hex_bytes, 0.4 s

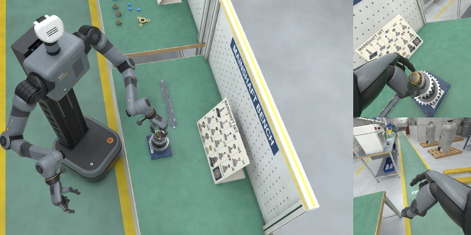R -385 1605 421, 66 74 -10, -24 8 -97, 48, tips 17 2 124, 28 90 125, 6 44 75, -13 40 66. L 6 1743 861, -4 99 -14, -98 -1 21, 30, tips 17 -14 123, 26 -76 125, 6 -43 75, -13 -40 67. Base. Camera 1922, 5 87 48, 100 -6 0

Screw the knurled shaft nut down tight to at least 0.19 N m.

8008008008008008007F1800800800800800800800800800800800800800800800800800800C567FE7C98007F97FB801800800800800800800800800800
